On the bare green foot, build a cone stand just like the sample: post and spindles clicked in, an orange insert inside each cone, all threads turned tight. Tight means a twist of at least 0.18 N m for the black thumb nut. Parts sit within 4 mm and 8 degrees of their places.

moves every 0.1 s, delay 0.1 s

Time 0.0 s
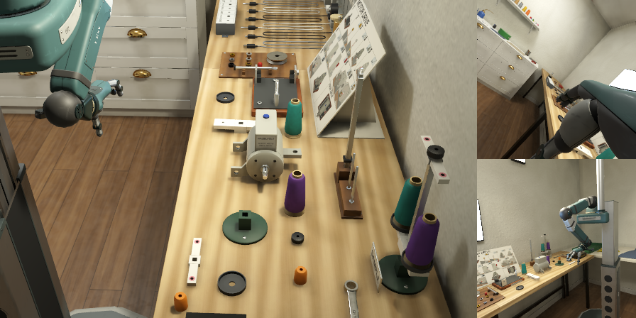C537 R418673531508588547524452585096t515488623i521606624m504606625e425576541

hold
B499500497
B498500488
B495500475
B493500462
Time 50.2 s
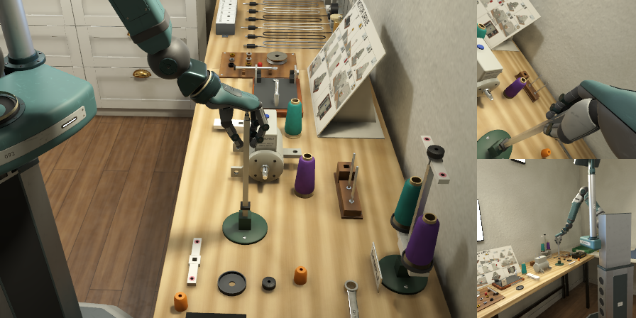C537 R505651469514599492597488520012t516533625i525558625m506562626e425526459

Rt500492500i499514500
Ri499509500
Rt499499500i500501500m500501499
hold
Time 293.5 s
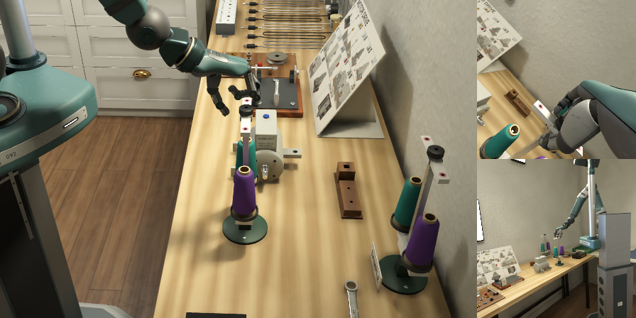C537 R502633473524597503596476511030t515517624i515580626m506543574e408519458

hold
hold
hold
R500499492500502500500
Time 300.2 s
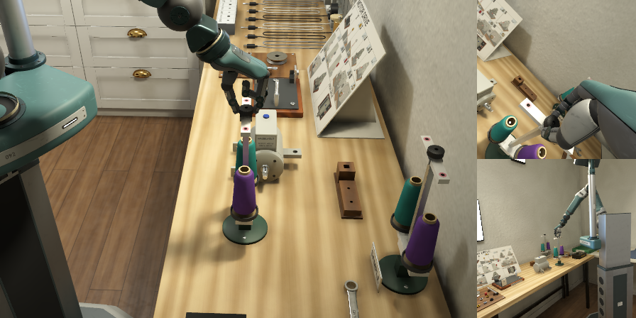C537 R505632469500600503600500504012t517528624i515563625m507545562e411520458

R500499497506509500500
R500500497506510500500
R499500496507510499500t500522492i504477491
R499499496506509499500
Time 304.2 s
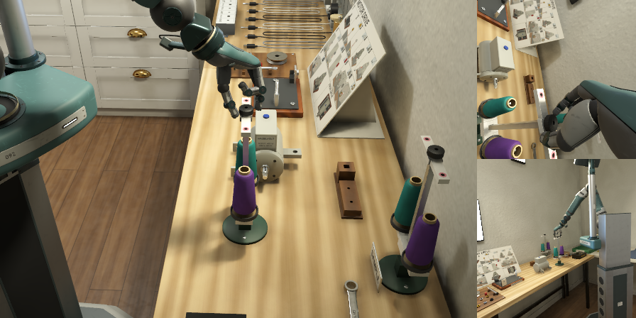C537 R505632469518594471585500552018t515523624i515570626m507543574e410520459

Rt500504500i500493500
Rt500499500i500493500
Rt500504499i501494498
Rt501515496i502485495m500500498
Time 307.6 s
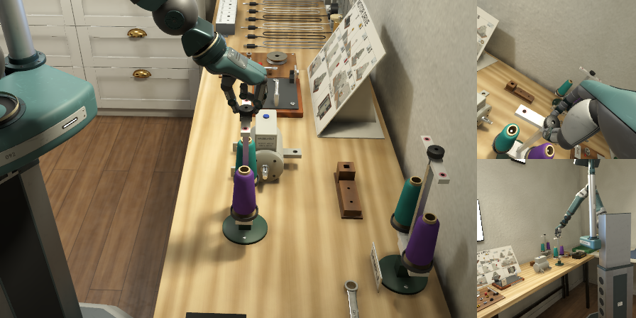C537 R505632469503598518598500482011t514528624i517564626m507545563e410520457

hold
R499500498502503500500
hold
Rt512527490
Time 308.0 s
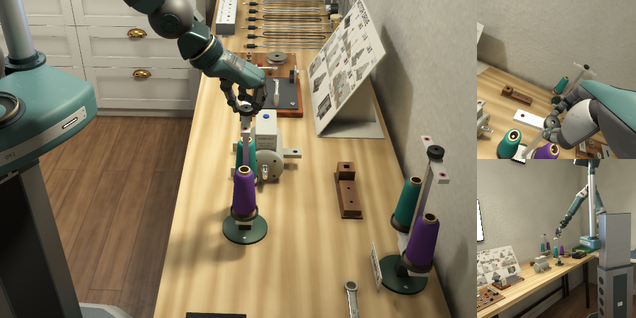C537 R505632469506597523597500475011t514528624i517564626m507545563e410520457

Rt510521494i502480493
Rt503507498i500493498
Rt500499500i500501500
R500500499t500497500i500503500
Rt501495500i500504500
Rt501493500i499507499m500499505
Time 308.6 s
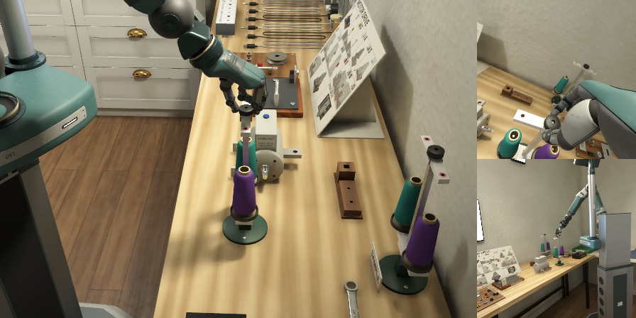C537 R505632469506597523597500475016t514525624i518567626m507545563e410520457

Rt501495500i498506499m500498507
Rt501498500i498503499m499499509
R500497500499499499500i499501500m499500506
R499487500497496495500m500501504
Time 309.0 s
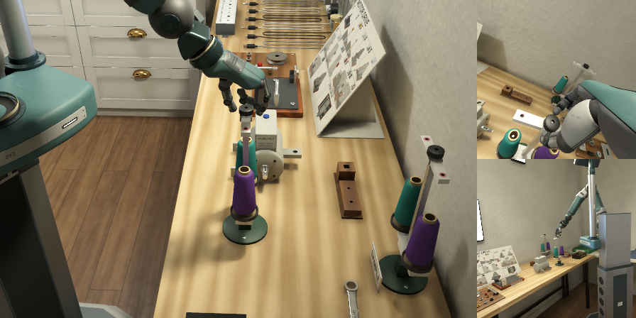C537 R505631469506597523597500475022t515521624i516573625m506543572e410520457

R498477500494492492500m500501502
R497470499491490490500m500500502
R497467499490490488500
R498467499490490488500
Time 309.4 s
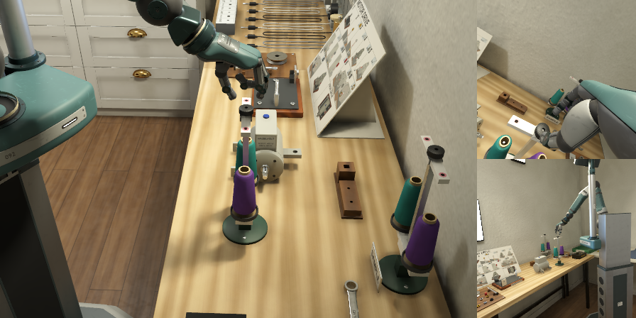C537 R504620468518597514598483489022t515521624i516573625m506543574e399517456

R498467499490491488500
R498470499490492489500
R498475499491493491500
R499486500495496495500
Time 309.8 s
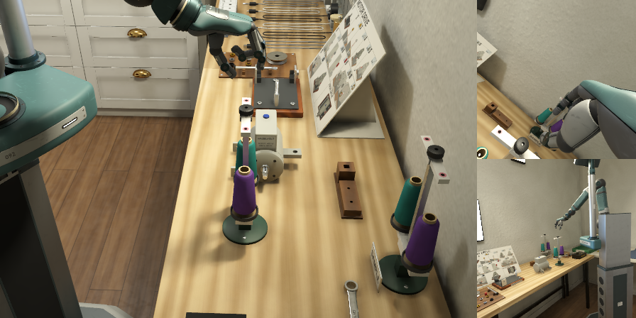C537 R504607467533594503594467504022t515521624i516573625m506543574e388516456

R500495500
hold
R500500500500500500500
R500501500499499500500
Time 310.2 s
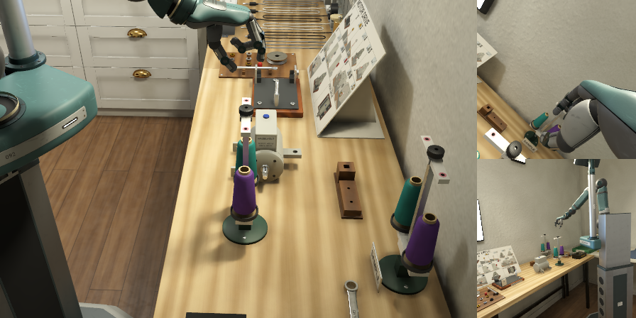C537 R504606467534594502594466506022t515521624i516573625m506543574e387516456

R500508502494495503500
R501516503489491506500
R502520504487489508500
R502520504487488508500
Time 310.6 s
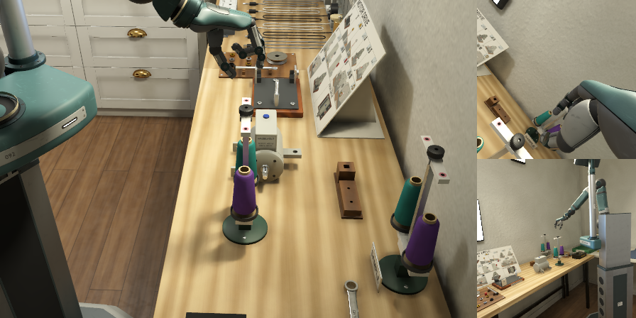C537 R504611468528596493595474520022t515521624i516573625m506543574e392516456

R501520504487488507500
R501520505487487507500
R501520505488487507500
R501521504489487507500
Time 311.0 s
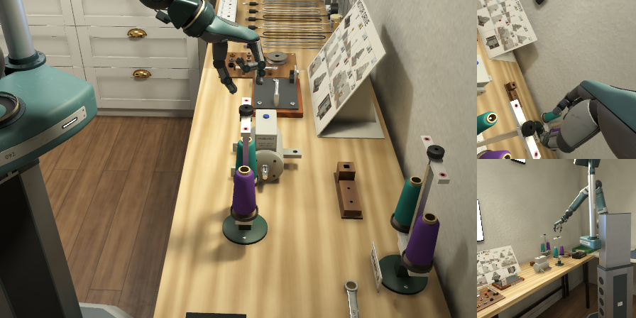C537 R504621469520595477590492543022t515521624i516573625m506543574e400517457

R501523503491489505500
R501524502493492504500
R501520501
R500515500
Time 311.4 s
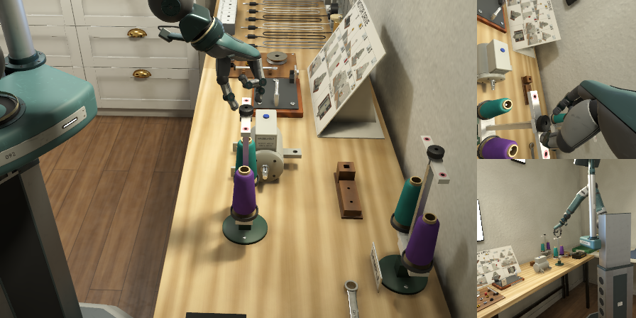C537 R505629469518594471585500552022t515521624i516573625m506543574e408519458

R499508500
R499503500
hold
R500500500
hold
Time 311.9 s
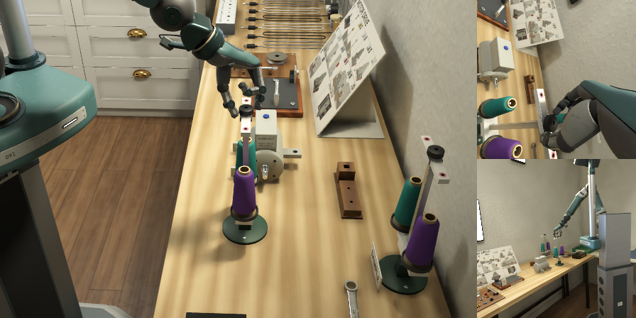C537 R505632469518594471585500552022t515521624i516573625m506543574e410520459

hold
Rt500504500i499496500
hold
Rt500504500i500496500
Rt500503500i500495500
Rt500503500i500495500
Rt500503500i500495500
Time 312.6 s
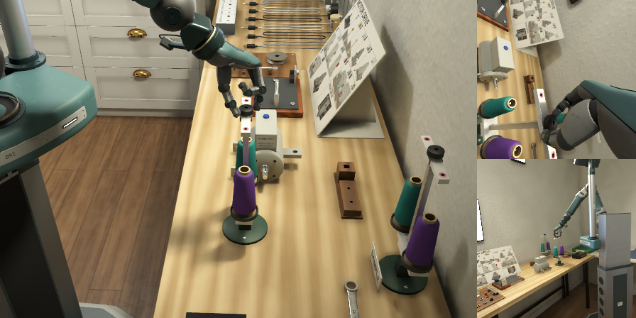C537 R505632469518594471585500552015t515525624i515568625m506543574e410520459

Rt500498500i500495500
Rt500504499i501495499
Rt501514496i502486495m500500497
R500500499t502525492i504478491
Rt502526491i504476490m500500497
R500499499503505502500t502526491i504476490m500500497
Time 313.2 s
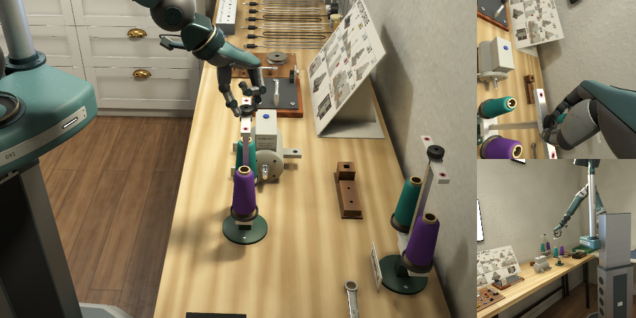C537 R505632469518594471585500552011t515528624i516564625m506543572e410520459

R501499499507509504500m500500497
R501499499508511504500m500500497
R501499498508511503500t504526491m500500497
R501499498505508502500
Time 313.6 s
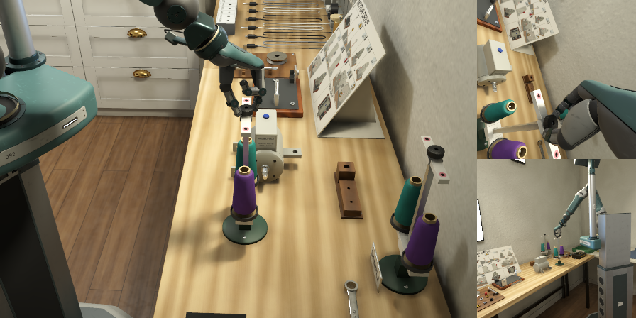C537 R505632469510597478591500541011t513527624i515563625m506543568e411520458

R500499499502503501500m500500497
hold
Rt507526491i504477491m500500497
hold
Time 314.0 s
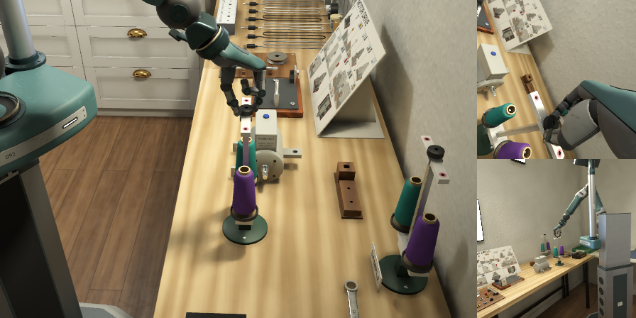C537 R505632469508598481593500537011t513527624i516563625m506544565e411520458

hold
Rm500501499
R499499499
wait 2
R500500499503504501500
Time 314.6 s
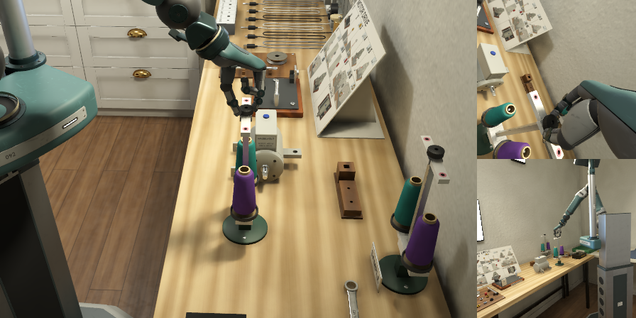C537 R505632469508598481593500537011t514528624i518563625m506544563e410520458

R500499498506509502500t507526491m500501500
R500499498507511503500
R500499498507510502500
R500499498504507501500
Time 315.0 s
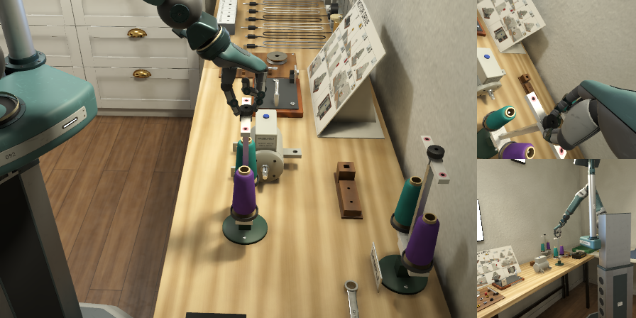C537 R505632469503599488597500525011t513528624i518563625m506545563e411520458

Rt510526491
hold
hold
R500500498503505501500t512526490
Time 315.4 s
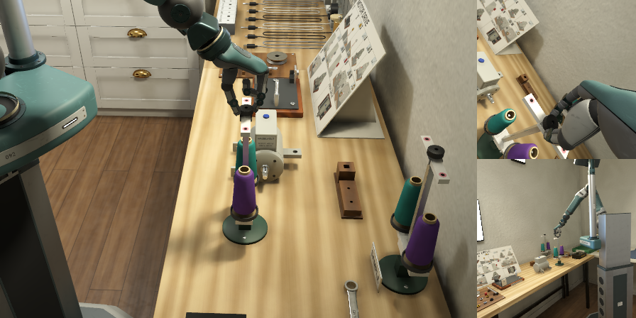C537 R505632469502600491598500521011t512528624i519563625m506545563e411520458

R500500498506510501500
R500499497508511501500
R500499497507511501500
R500500498505507500500t513526490
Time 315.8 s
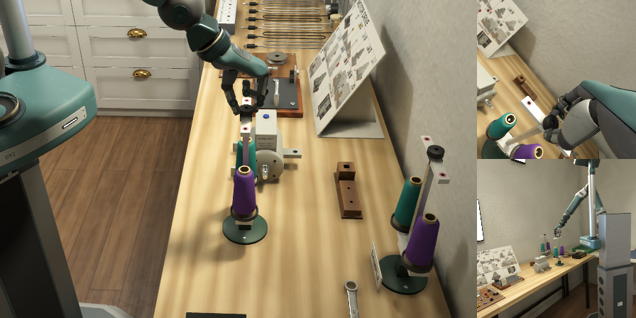C537 R505632469500600500600500508011t512528624i519563625m506545563e411520458

R500500498502503500500
hold
Rt515526490
R500499498500501500500
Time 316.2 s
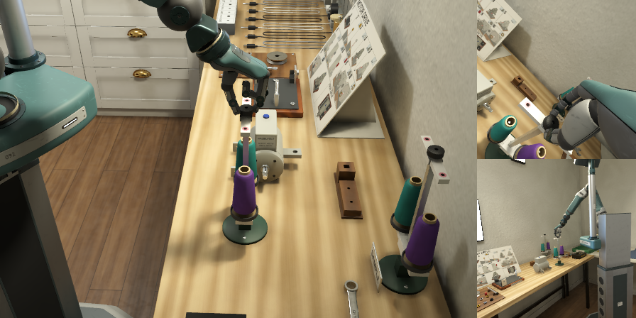C537 R505632469500600502600500506011t512528624i519563625m506545563e411520458

R500499498503505500500
R500500498506509500500
R500500497507510500500t515527490
R500500496506510500500t508525491
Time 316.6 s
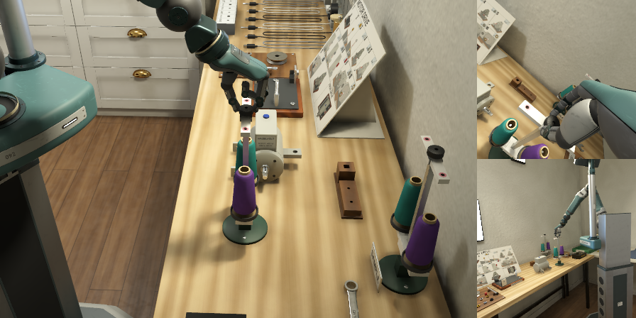C537 R505632470501600508600500496005t527533622i519562625m506545563e411520457

R499499495504507500500t498520493i501476490
R497499495502503500500t488512496i501478490
Ri501479491
R495499496
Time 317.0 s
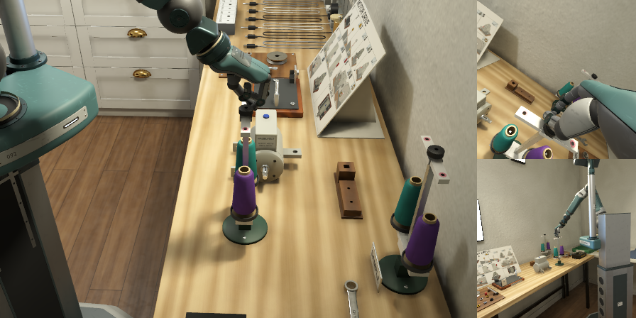C537 R506632469502599512600500490000t530549617i523555624m506545563e411520457

Rt489506498
R496500495t491507497i504479490
R498500495t494506498i504480491
R498500496t492499501i502488495m500500502
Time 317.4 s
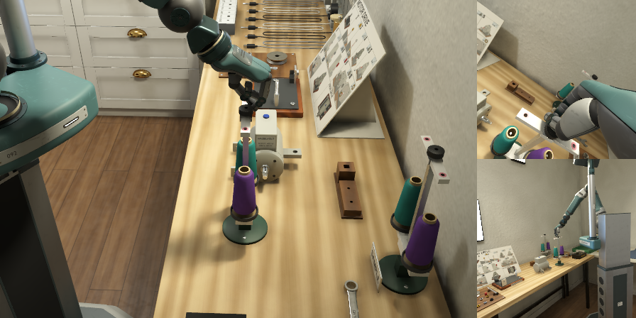C537 R507632470502599512600500490000t527549618i517554623m506545563e412520457

Rt490484505i500506501m500497505
R495500497t490472507i498519503m500499507
Rt489469507i498521503m500499509
Rt486464507
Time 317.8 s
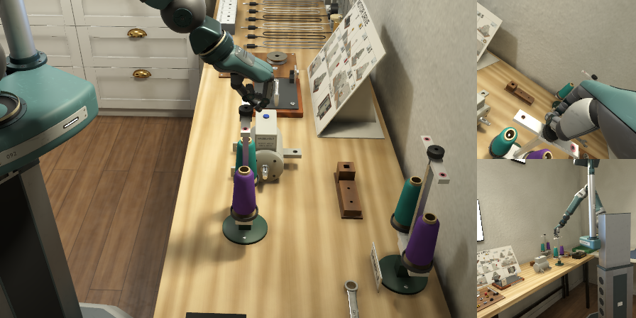C537 R508631470502599513599499490000t526547618i515568625m507544570e412521457

Rt484461506i500505500m500499503
Rt481457505m500500502
Rt479454504i500499500
Rt477451502
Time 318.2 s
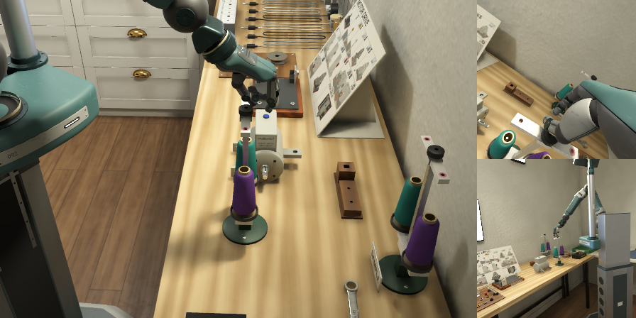C537 R509631470503599513599499490002t525541619i515573626m507543574e412521457

Rt475451501
Rt473453500
Rt470456498
Rt468464495
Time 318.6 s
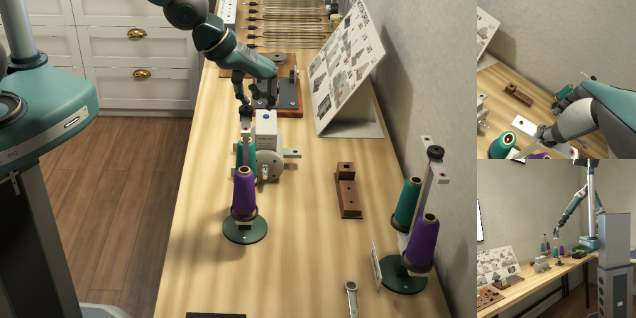C537 R506631469501599513599500490046t501497622i515573626m507543575e412520457

Rt501509500
Rt514524504
Rt515525504
R498499500500499500500t511515501
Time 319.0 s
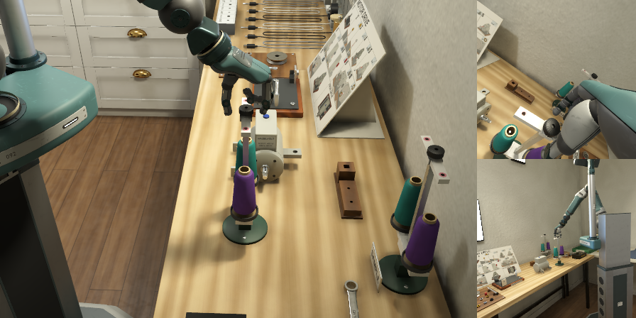C537 R506632469501599512600500490028t510515625i515573626m507543575e412520457

hold
hold
R500489499499498496500
R499477498497496491500
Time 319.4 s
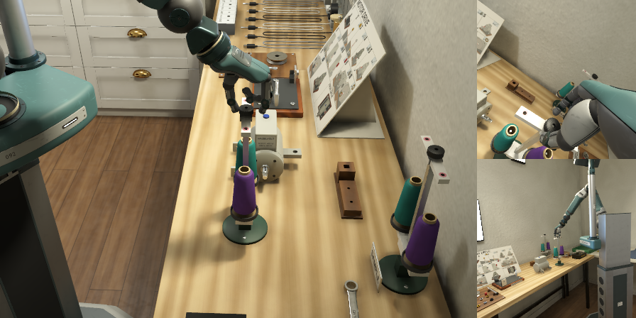C537 R506630469503599512600498492022t515521625i515573626m507543575e410520457

R497468499496495488500
R497465500495494487500
R498464500495494486500
R498465499495495486500
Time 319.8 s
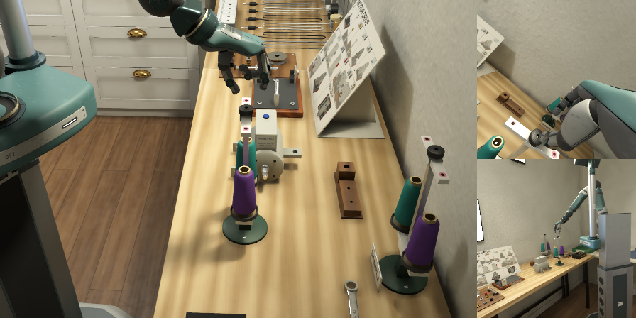C537 R506616469521598506598479501022t515521625i515573626m507543575e397517456

R498470499495496489500
R498476500496497491500
R499487500498498495500
R500496500
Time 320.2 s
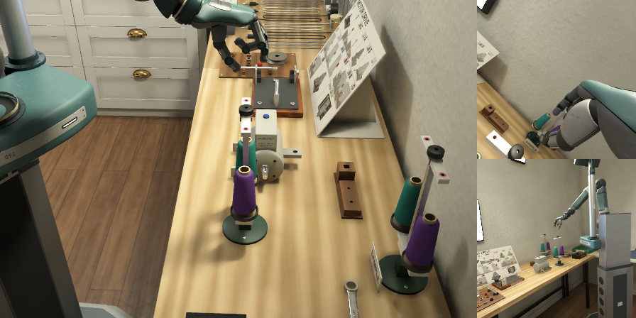C537 R506605468534594502594466507022t515521625i515573626m507543575e388516456

hold
hold
hold
hold
hold
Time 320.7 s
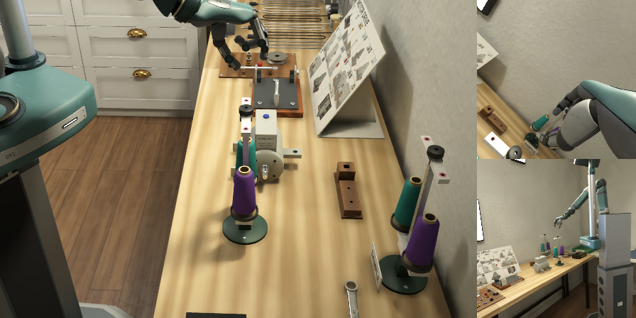C537 R506606468534594503594466507022t515521625i515573626m507543575e388516456

hold
R500501501
hold
R500500500
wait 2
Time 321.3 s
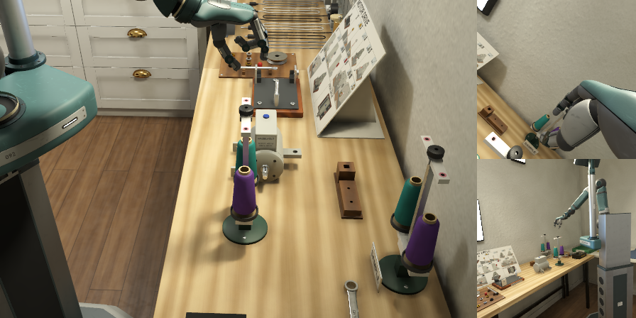C537 R506606469534594503594466507022t515521625i515573626m507543575e389516456

hold
hold
hold
hold
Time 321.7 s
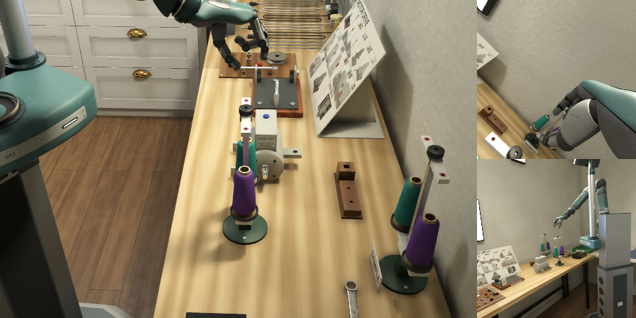C537 R506606469534594503594466507022t515521625i515573626m507543575e389516456

hold
hold
hold
hold
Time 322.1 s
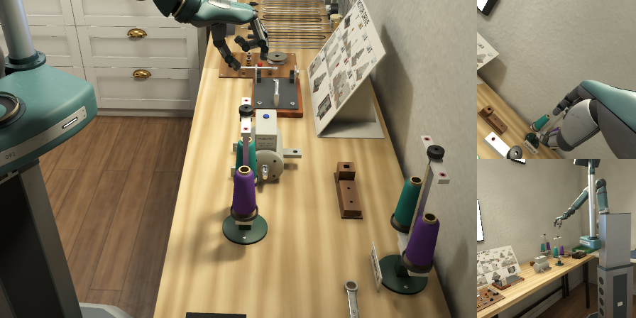C537 R506606469534594503594466507022t515521625i515573626m507543575e389516456

done
